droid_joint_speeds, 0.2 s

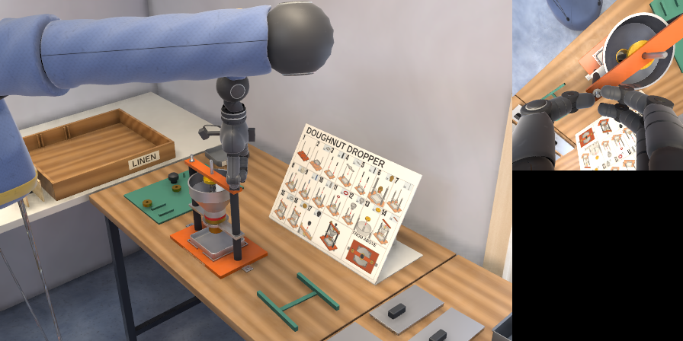R joints 100 53 -115 124 -70 -4 114, 605 -289 247, 1 4 -100, 72 70 3, 6, tips 0 -16 159, 15 14 161, -15 11 159. Torso joints 887. Base. Camera -269 -1366 1036, 58 66 -48, 74 -67 -3

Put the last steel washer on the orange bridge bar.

[-0.04, -0.01, -0.01, -0.02, 0.03, -0.04, -0.02, 1.00, 0.000, 0.000, 0.000, 0.000, 0.000, 0.000, 0.000, 0.000, 0.000, 0.000, 0.000, 0.000, 0.00]
